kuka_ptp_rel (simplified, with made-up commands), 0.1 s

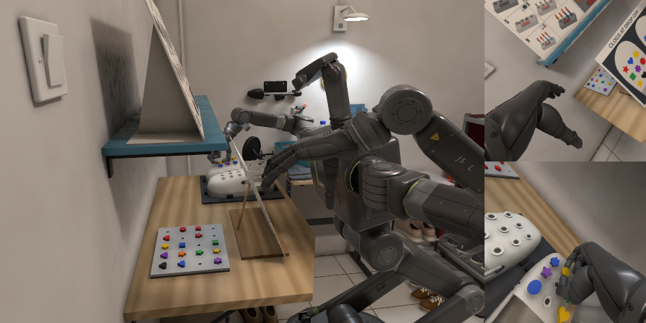R joints 108 107 -80 121 94 -64 2, 393 -455 85, 1 0 -100, 98 20 1, 8, tips 18 29 106, 18 61 108, 7 44 68, -10 42 60, -22 40 54. L joints 96 104 -34 120 122 -76 -2, 352 363 279, 24 -14 -96, -83 48 -28, 96, tips 15 12 123, 21 -106 124, 4 -106 125, -13 -107 122, -28 -104 102. Torso joints 132. Base. Camera 569 913 514, -19 -94 -29, -98 20 -1

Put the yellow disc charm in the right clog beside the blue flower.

R: PTP_REL {A1 0.29, A2 0.23, A3 0.44, A4 0.05, A5 0.41, A6 -0.12, A7 -0.12}
R: GRIP(10.7)
R: SET_thumb({thumb_x -0.1, thumb_y -1.0, thumb_z -0.1})
R: SET_index({index_x -0.1, index_y 1.0, index_z -0.3})
